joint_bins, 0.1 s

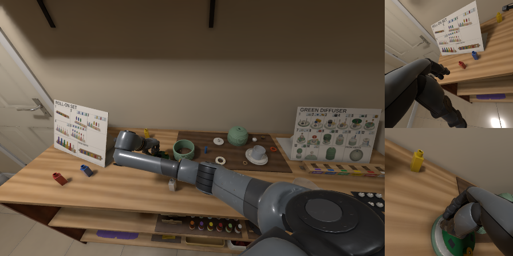R joints 52 6 -48 64 6 -102 102, 655 -41 58, 0 0 -100, 59 -81 0, 5, tips 21 36 123, 24 57 125, 6 59 124, -14 43 56. L joints -6 57 37 135 67 -99 20, 426 428 292, 0 1 -100, -100 0 0, 96, tips 17 13 122, 29 -106 123, 6 -107 125, -18 -107 121. Torso joints 704. Base. Head -25 38. Camera 127 -37 611, 71 -33 -62, -43 -90 0

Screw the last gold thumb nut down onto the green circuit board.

128 128 128 129 128 127 128 0 129 123 129 128 131 129 128 131 129 128 128 128 128 128 128 128 128 128 128 255 128 128 128 128 128 128 128 128 128 128 128 128 128 128 128 128 128 128
